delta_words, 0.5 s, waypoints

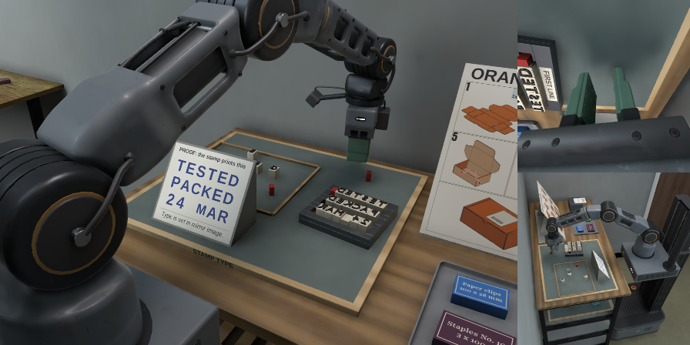R 196 389 807, -1 100 -1, 30 1 95, 23. Base. Camera 469, 0 47 88, 100 0 0

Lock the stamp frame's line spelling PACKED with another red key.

R right 12 down 6 away 11 tipaway 1 ccw 3 B500500500
